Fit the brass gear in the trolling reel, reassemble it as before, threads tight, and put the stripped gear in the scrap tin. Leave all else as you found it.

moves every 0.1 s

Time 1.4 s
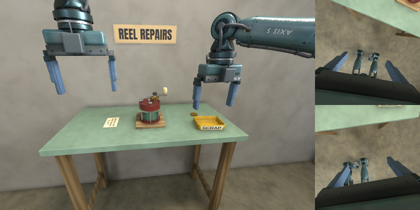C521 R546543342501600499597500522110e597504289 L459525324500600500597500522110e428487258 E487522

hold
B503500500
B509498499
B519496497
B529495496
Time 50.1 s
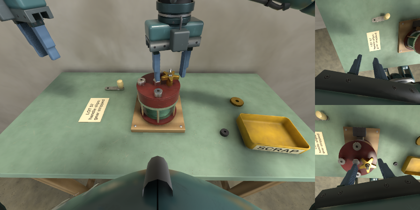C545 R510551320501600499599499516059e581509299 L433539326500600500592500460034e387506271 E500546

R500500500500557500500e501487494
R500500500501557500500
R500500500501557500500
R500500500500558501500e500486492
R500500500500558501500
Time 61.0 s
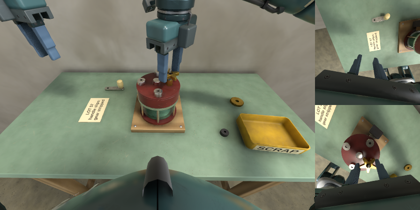C545 R509550319500600500565500576044e580511301 L433539325500600499592500461034e387506270 E500546

hold
R500484499 L516499496500504500496
R502469500500502500500 L533498492500508500500
R511470502500513500500e504479489 L548499488500511500500
R523481504500526500500e516478484 L557501486500514500500
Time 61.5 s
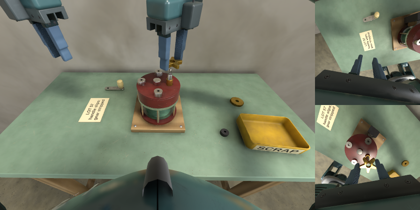C545 R511540320501600500571500571044e580506298 L446539323500600500587500451030e391504275 E500546

R537491508500540500500e528486482 L561502485500516500500
R547501509500551500500e536496482 L561502484500516500500
R549510510500555500500e538503482 L561503485500515500500
R548516509500555500500e536506482 L561505485500515499500
R545523509500556500500e533508482 L561507485499515499500
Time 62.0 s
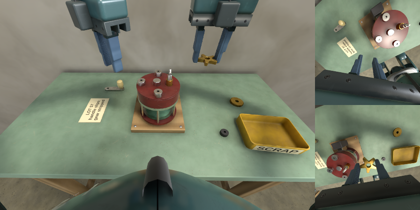C545 R535543324500600499599499486043e598504288 L479541314499600500569500427030e411497286 E500546

R541529508500556500500e529511483 L558509486500515499500
R537535507500555500500e525513485 L548514488500513500500
R531540506500555500500e522514488 L535516491500509500500
R525544505500556499500 L518514496500505499500
R520547504500556499500 L505510499
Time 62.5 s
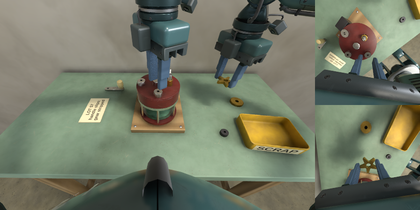C545 R554563328501600499535499406044e612512281 L502548308499600499553500415030e428496293 E500546

R514548503501555500500 L499505500
R509547502501554500500
R505539501500545500500 L500500501
R502529501500534500500
R500518500500519500500 L500500500
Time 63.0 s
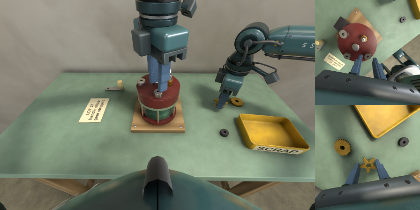C545 R559586329501600499449499414044e615519281 L502549309500600499553499415030e428497294 E500546

R500511500
R500509500
R500508500
R500504500
hold
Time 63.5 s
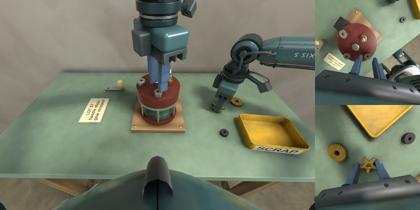C545 R559591329501600499445499417044e615521282 L502549308500600499553500415030e428497294 E500546

hold
L500509500
L500517500
L500517500
L500511499e500501500
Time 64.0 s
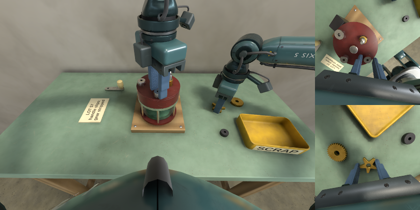C545 R559591329501600499445499417044e615521282 L502554308500600499552499415030e428499295 E500546

L500505500
L500501500
hold
hold
R500500500501500500516 L500500500500475500470
L500500500500451500500e502485491
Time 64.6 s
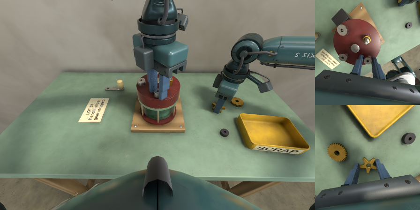C545 R559591329501600500445500416050e615521282 L502556308500600499573499431023e428498294 E500546

L500499499500442500500
R500499500 L500499500500442500500e505482487
R500490500 L500499500500442500500
R500480500500502500500 L500499500501441500500e507482485
R500474500500512500500 L500499500500441500500
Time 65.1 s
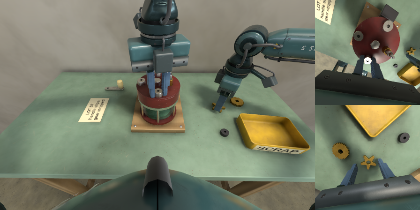C545 R559585329501600500442500419060e616520281 L502555308500600500594500534020e431488287 E500546

R500471500499523500500e498485496 L500499500500441500500e510481484
R501468500500535500500e497482495 L500499500500442500500
R502467499500544500500e498483494 L500499500500442500500
R503468499500548500500e498484493 L499499500500442501500
R503468500500549500500e497483493 L499499500500442501500
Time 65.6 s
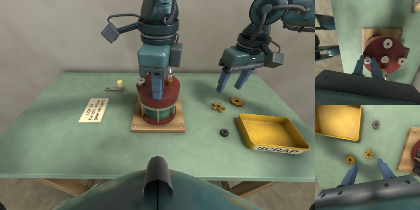C545 R560567329501600499402500481060e615511278 L502556308500600500511500599020e437478278 E500546

R504468499500549500500 L499499500500442500500e512488485
R505467499500549500500 L499499500500442500500e507494492
R507467498500549500500 L499499500500441500500e502499499
R509468498500549500500 L499499500500441500500e500500500
R511470497500548500500 L499499500500442500500e499501501
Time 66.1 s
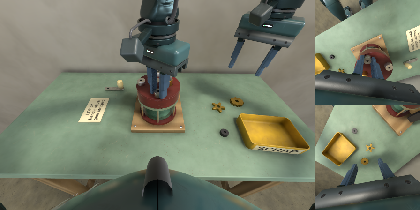C545 R564549328500600499426501568060e613502273 L502556308500600500415500553020e440475274 E500546

R513472496500548499500 L499499500500442500500e500501501
R515477496500549500500 L499499500500442500500e499501501
R516483496500547500500 L499499500500442500500e500500500
R514491496499539500500 L500499500500441500500e501499498
R511496498500530500500 L500499500500441500500e500500500
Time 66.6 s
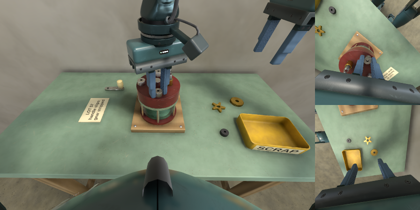C545 R572539326500600499500501600060e614497266 L502555308499600500415500448020e440475274 E500546

R506499499500516500500 L500499500500442500500e500499500
L500499500500442500500e499500500
L500499500500441499500e503497495
R500500500500500500500 L500499500500445499500
L500499500500466500500
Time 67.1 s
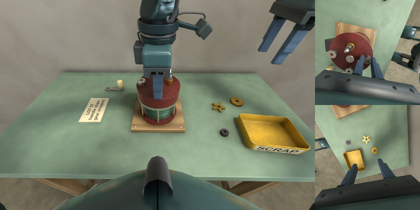C545 R573539326500600499510501600060e615497265 L502555308500600500502500400020e442473271 E500546

hold
hold
L500499500500500500500
L500499500500504500510
L500499500500525500500
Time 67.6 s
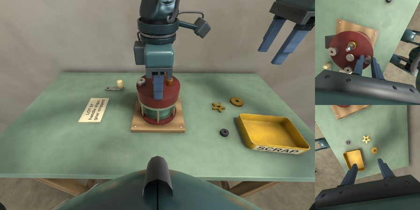C545 R573539326500600499510501600060e615497265 L502555308500600500498500400026e443473270 E500546

L500499500500547500500
L500500500500556500500
L500501500500558500500
L500501500500558500500
L500500500500558500500
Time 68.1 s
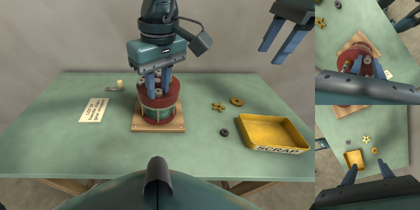C545 R573539326500600499509501600060e615497265 L502555308500600500411500454030e435481281 E500546

L500500500500558500500
L500500499500558500500e492516515
L500500500500558500500
L500500500500559500500
L500501500500558500500
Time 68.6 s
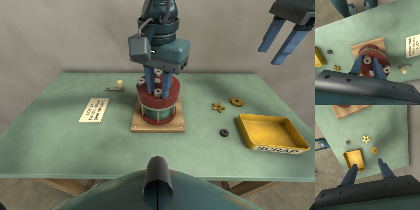C545 R573540326500600499509501600060e615497265 L502555308500600500419500559030e430491290 E500546

L500501500500558500500e496515510
L500500500500558500500
L500500500500558500500
L500500500500558500500
L500500500500559500500e498515509
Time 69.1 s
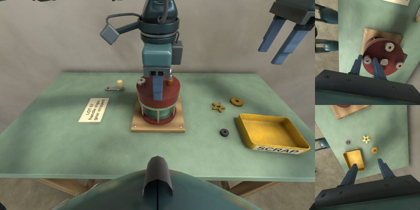C545 R573539326500600499509501600060e615497265 L502555308500600500517500599030e428501296 E500546

L500500500500559500500
L500500499500558500500
L500501500500558500500e500514507
L500501500500559500500
L500500500500558500500
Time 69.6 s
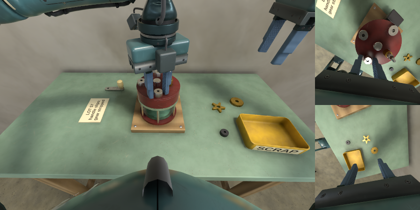C545 R573540326500600499509501600060e615497265 L502555308500600500596500528030e428509300 E500546

L500500500500558500500
L500500500500559500500e503512505
L500500500500559500500
L500500500500558500500
L500500500500554500500
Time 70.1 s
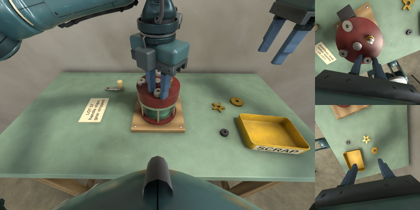C545 R573539326500600499509501600060e615497265 L502555308500600499568499427030e429517303 E500546

L500500500500534500500e502505502
hold
hold
hold
L500500500501475500470
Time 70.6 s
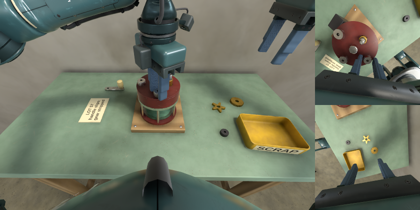C545 R573540326500600499509501600060e615497265 L502555308500600500557499418030e429518304 E500546

L500500500501451500500
L500500500500442500500e498486495
L501500500499442500500
L500500500500441500500
L500500500500441500500e498486494
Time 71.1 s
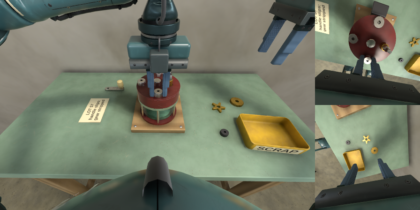C545 R573540326500600499509501600060e615497265 L502555308500600500600500502020e428512302 E500546

L500500500500442500500
L500500500500442500500
L500500500500442500500e499484492
L500500500500441499500
L500500500500441500500
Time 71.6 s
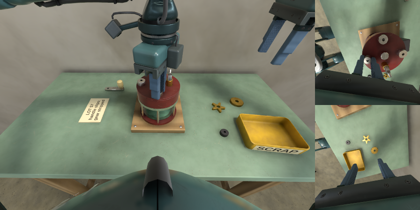C545 R573540326500600499509501600060e615497265 L502555308500600500532500595020e428503298 E500546

L500500500500442500500e501484490
L500500500500442500500
L500500500500441500500
L500500500500442500500
L500500499500442500500e504481487
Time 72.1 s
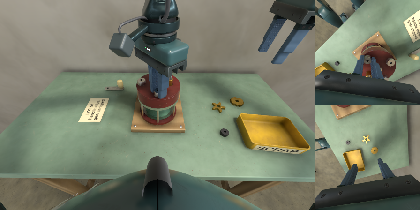C545 R573539326500600499509501600060e615497265 L502555308500600500430500571020e429495292 E500546

L500500499500441500500
L500500499500441500500
L500500499500442500500
L500500499500442500500e509480484
L500500499500441500500
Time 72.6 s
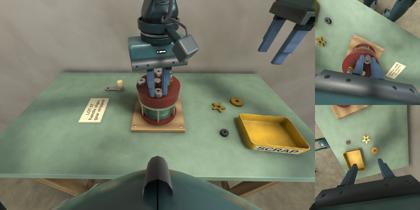C545 R573540326500600499509501600060e615497265 L502555308500600500405500468020e432485284 E500546

L501500499500442500500
L501500499500442500500
L501500499500442500500
L501500499500442500500e518483478
L501500499500446500500
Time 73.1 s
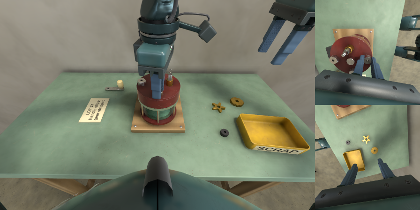C545 R573540326500600499509501600060e615497265 L502555308500600500486500401020e440475274 E500546

L501500500500466500500
hold
L501500500500499500500
hold
L501500500500505500510
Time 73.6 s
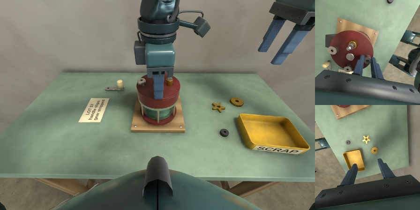C545 R573539326500600499509501600060e615497265 L502555308500600500505500400021e443473271 E500546

L501500500500525500500
L500501500500547500500
L499501500500557500500
L500500500500558500500
L501500500500559500500
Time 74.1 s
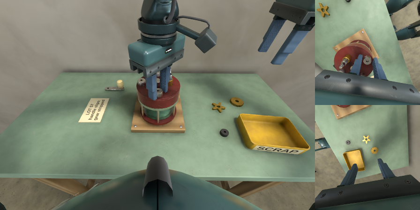C545 R573539326500600499509501600060e615497265 L502555308500600500424500435030e436480280 E500546

L500500500500559500500
L500500500500558500500e491516515
L500500500500558500500
L500500500500558500500
L500500501500558500500
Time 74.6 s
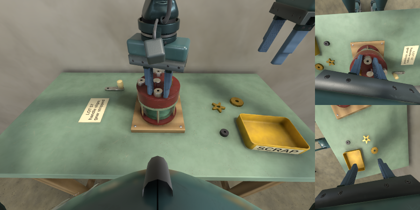C545 R573540326500600499509501600060e615497265 L502555308500600500408500540030e430490289 E500546

L500500500500558500500e495516512
L500501500500559500500
L500501499500558500500
L500500500500558500500
L500500500500558500500e498514508
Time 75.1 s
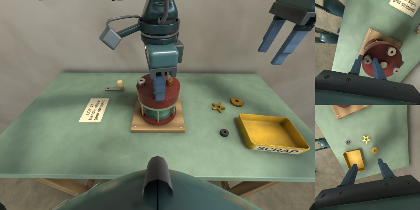C545 R573540326500600499509501600060e615497265 L502555308500600500495500600030e428500295 E500546

L500500500500558500500
L500500500500559500500
L500500500500559500500
L500500500500558500500e501512506
L500500500500558500500
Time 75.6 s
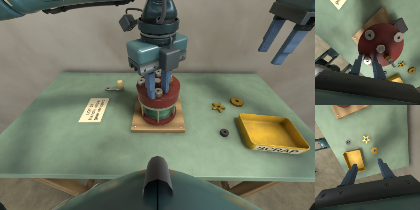C545 R573539326500600499509501600060e615497265 L502555308500600500587500549030e428507300 E500546

L500500500500558500500
L500501500500559501500
L500501500500559501500e503512505
L500500500500558500500
L500500500500558500500
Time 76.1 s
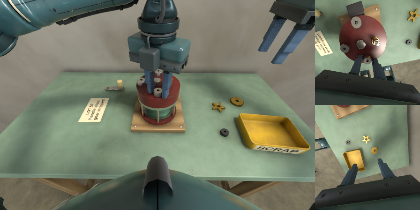C545 R573539326500600499509501600060e615497265 L502555308500600500588500453030e429515303 E500546

L500500500500554500500
L500500500500534500500
hold
hold
L501500499500500500500
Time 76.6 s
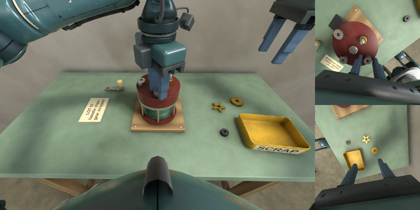C545 R573539326500600499509501600060e615497265 L502555308500600500553500415030e429519304 E500546

L501500500500496500470
L500500500500475500500e496482494
L500500500500453500500e495473490
L500499499500444500500
L500499499500442500500
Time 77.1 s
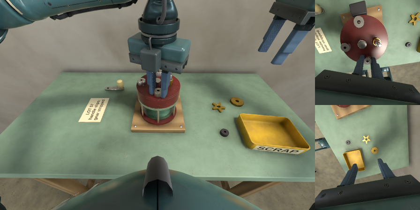C545 R573539326500600499509501600060e615497265 L502555308500600500595500468021e428511301 E500546

L500499499500441500500e499484493
L501499499500441500500
L501499499500442500500
L501499499500442500500e500483491
L501499499500442500500e500487493
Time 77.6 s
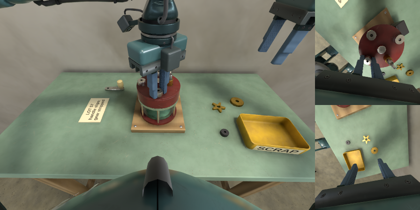C545 R573539326500600499509501600060e615497265 L502555308500600500578500563020e428503297 E500546

L501499499500441500500
L501499499500441500500
L501499499500442500500
R500500500 L501499499501442500500e503482489
L501499500501441500500
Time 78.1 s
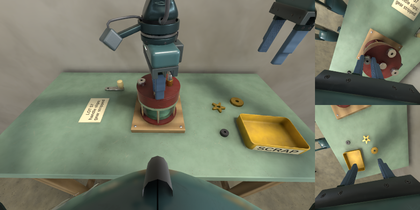C545 R573540326500600499509501600060e615497265 L502555308500600500478500598020e429496293 E500546

L501499500500441500500
L501499500500442500500e506481485
L501499500500442500500
L501499500500441500500
L501499500501442500500
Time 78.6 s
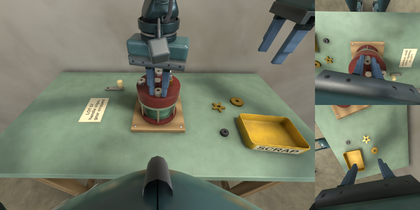C545 R573539326500600499509501600060e615497265 L502555308500600500401500512020e432486286 E500546

L501499500501442500500e511480482
L501499500500442500500
L501499500500441500500
L501499500500441500500
L501499500500442500500
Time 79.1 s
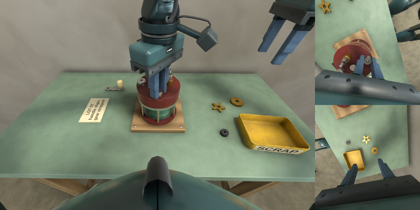C545 R573540326500600499509501600060e615497265 L502555308500600500445499416020e439477276 E500546

L501499500501442500500
L501499500500446500500
L501499500500466500500
hold
hold
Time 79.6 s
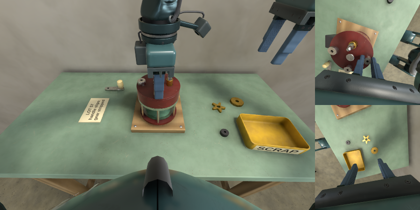C545 R573540326500600499509501600060e615497265 L502555308499600500506500400020e445472268 E500546

hold
L501499499500525500510
L500499499500550500500
L499500500500559500500
L499500501500559500500
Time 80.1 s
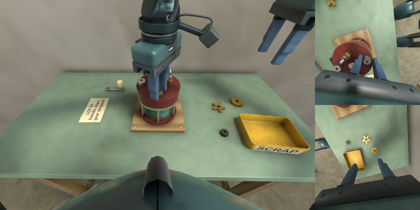C545 R573540326500600499509501600060e615497265 L502555308500600500449500414030e439476275 E500546

L500500500500558500500
L500500500500558500500
L500500500500558500500
L500500500500558500500
L500500500500558500500e492516514
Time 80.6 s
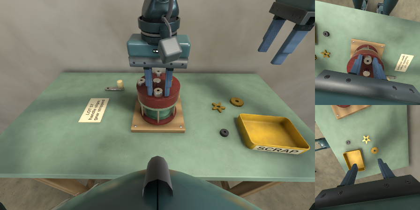C545 R573540326500600499509501600060e615497265 L502555308500600500402500518030e432486286 E500546

L500501500500558500500
L500501500500559500500
L500500500500559500500
L500500500500558500500e497516511
L500500500500558500500
